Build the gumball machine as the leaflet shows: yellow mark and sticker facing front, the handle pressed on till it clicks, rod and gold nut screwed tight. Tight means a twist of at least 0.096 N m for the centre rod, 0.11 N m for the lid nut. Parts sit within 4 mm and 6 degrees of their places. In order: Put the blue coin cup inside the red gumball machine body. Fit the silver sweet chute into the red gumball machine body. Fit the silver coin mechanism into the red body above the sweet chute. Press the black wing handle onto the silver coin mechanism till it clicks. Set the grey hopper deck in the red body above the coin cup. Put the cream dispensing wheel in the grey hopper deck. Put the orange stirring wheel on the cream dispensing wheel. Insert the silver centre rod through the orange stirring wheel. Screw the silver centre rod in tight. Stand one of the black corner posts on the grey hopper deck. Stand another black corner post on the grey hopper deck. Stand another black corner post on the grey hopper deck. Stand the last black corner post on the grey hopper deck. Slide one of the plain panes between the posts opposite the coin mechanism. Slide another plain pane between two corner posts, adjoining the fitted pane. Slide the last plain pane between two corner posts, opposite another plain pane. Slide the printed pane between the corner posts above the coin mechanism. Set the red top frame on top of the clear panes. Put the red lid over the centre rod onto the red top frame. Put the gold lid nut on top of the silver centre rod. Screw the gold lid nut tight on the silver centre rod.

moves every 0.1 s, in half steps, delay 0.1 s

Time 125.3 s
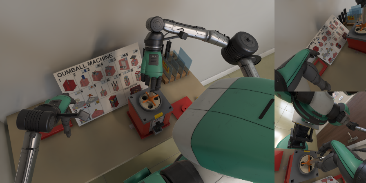C556 R519651364498600499497499400024t515527624i523566625m506566625r490540566l478539560e596624384 L445650326500600501510501400096t515516621i521392623m504390623r487389619l472392600e443632224

R492504500500514497500e504490499
R494502500500528497500t500505500i500495500m500495500
R499500499500544500500t500505500i500496500m500496500
R500500500500566500500t500506498i500498499m500498499
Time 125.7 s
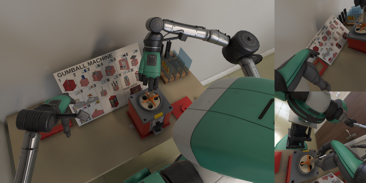C556 R518652364500600499486499401016t515531625i523561625m506562625r490540566l478539560e597623384 L445650326500600501510501400096t515516621i521392623m504390623r487389619l472392600e443632224

R501500501500586500500t501516495i499494498m500494497r500500497l501501498e585492498
R501500499500602500500t502516494i499494498
R500498497501610501500i499495498m500494497r500500497l501501497
R500498497500610503500t502516494i499494497m499491496r500500497l501500497e579468481
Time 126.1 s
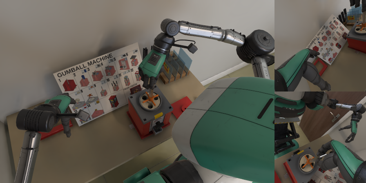C556 R518652364500600500434500425009t515535623i523558625m506560625r490540564l479539558e612622383 L445650326500600501510501400096t515516621i521392623m504390623r487389619l472392600e443632224

R500498497500608503500t502517494i499492497m499490496
R501498499499606501500t503519493r500500497l500500498
R501498499500606500500i499491497m500489495r500501497l500500498e516448479
R501498499501606499500l500500498
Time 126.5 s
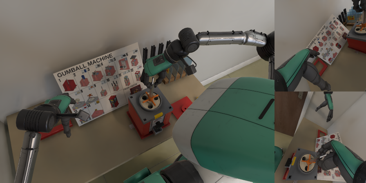C556 R518652364499600500400499493008t515536623i523557624m505560625r490540561l479540555e625615379 L445650326500600501510501400096t515516621i521392623m504390623r487389619l472392600e443632224

R500498500501606499500t502516494i499492497m500489495r500501497l500501498
R500498500501608499500t502515495i498493498m500490496l500501498e439432484
R503498500501612499500t502514495i498494498r500501498
R503498500501614499500t501513495m499491496l500501499e404432474
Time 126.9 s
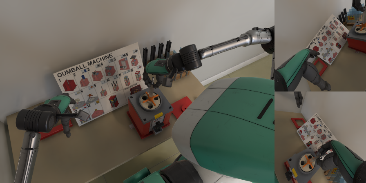C556 R518652364499600499423500564008t515536623i524557624m506560625r490541557l478541552e619602376 L445650326500600501510501400096t515516621i521392623m504390623r487389619l472392600e443632224

R503498503501614499500t501512496r500501499l500501499
R503496503501614499500t500511497i499494498m499492497r500501499e394452464
R504496501500614497500e398462460
R504496501500614497500i499495498m500494497e407460448
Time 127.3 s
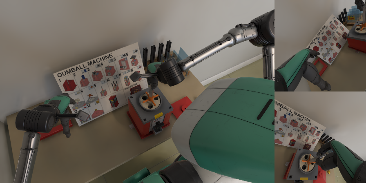C556 R517652363498600500493500600009t516535624i523558625m506559624r490542556l478542551e599591370 L444650326500600501510501400096t515516621i521392623m504390623r487389619l472392600e443632224

R504496501501614499500t499512496
R504494501501586499500t499511496i499497499m500495498
R503496500500540500500t499510496m500496498
R506496500500510500500t499509497
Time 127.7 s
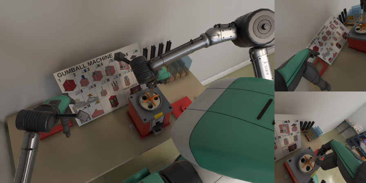C556 R517652364499600501563500577009t515534624i523557624m506558624r490543556l478542551e582586362 L444650326500600501510501400096t515516621i521392623m504390623r487389619l472392600e443632224

Ri500498499m500496498e500494494
Rt500512496i500498499
Rt500514496i500497499
R503496500m499496499
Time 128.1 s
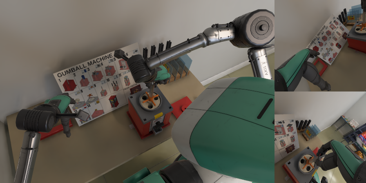C556 R517652364499600501567500574010t515533624i523557624m506558624r490543556l478542551e581586361 L445650326500600501510501400096t515516621i521392623m504390623r487389619l472392600e443632224

R506496500497494500500t500506498i499498499m500498499
R508494500497490500500t500499500i499500500m500500499
R508494500497478500500t500498500i500501500m500501500
R506496500500462500500t499499500i500502500m500503500
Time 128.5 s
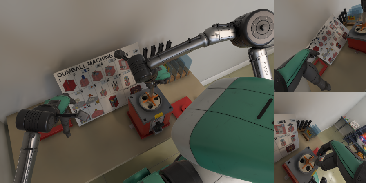C556 R518652364499600500565501576011t516532624i523557624m506558624r490543556l478542551e582586362 L444650326501600501510501400096t515516621i521392623m504390623r487389619l472392600e443632224

R504498499500436500500t498499500i500503500m500503501
R501500499500410500500t499499499i500504500m500504500e568502520
R501500499500394500500t499498499m500504500
R501500499500388500500i500504500m500504500r500498502l500499501
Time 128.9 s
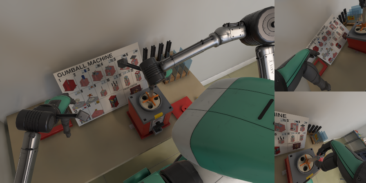C556 R518651364499600500528500596017t515529625i523560624m506561624r490543556l478542551e591586365 L445650326500600501510501400096t515516621i521392623m504390623r487389619l472392600e443632224

R501500499500386500500t500499500i500503501m500503501r500498506l501498505e603540536
R500502497500388500500i500503501
R499500496499388501500e599560529
R499500499499388501500r500500502l500500502
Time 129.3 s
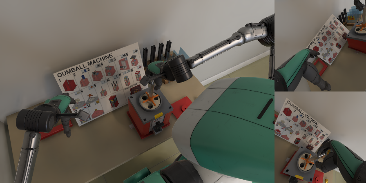C556 R519651364500600500451500587023t515527624i524565625m506565625r490540561l479540555e611593372 L445650326500600501510501400096t515516621i521392623m504390623r487389619l472392600e443632224

R500498500500390503500r500500502l500500502
R500500503500394503500r500500502e549564516
R499498501500396503500e525568520
R499498501499394501500
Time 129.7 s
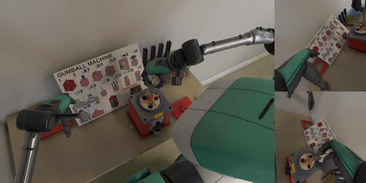C556 R519652364501600501404500527023t515527624i524566625m506566625r490540563l478540557e625607376 L445650326500600501510501400096t515516621i521392623m504390623r487389619l472392600e443632224

R500500503499392501500r500500501l500500501
R499498501499390501500m500501500r500500502
R499498501499388501500
R499498499497388500500l501500501e415528519
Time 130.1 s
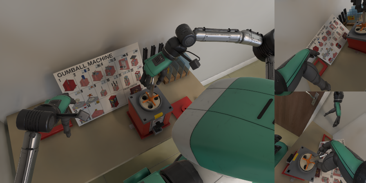C556 R519651364499600502412501453024t515527624i524566625m506566625r490540564l478540558e621618381 L445650326500600501510501400096t515516621i521392623m504390623r487389619l472392600e443632224

R499500499497388500500
R499498499497388500500i500501500e395512505
R500500500499404499500
R500498500499444499500
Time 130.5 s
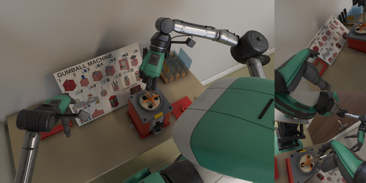C556 R518651364498600500473500404024t515527624i524566625m506567625r490540566l479539559e602623384 L445650326500600501510501400096t515516621i521392623m504390623r487389619l472392600e443632224

hold
hold
R501500499
R499500499501504499500t500504500i500495500m500496500
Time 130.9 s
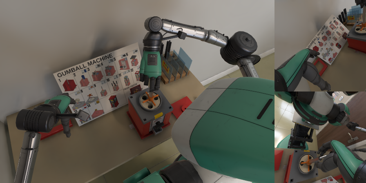C556 R519651364498600499498499400024t515527624i524567625m506567625r490541566l479539559e595624384 L445650326500600501510501400096t515516621i521392623m504390623r487389619l472392600e443632224

R499502499501510499500m500495500
R499504499499518499500t500504500i500495500m500495500e517492500
R500502500499532499500t500503500i500495500m500495500
R500500500500550500500t500501500i500499500m500499500
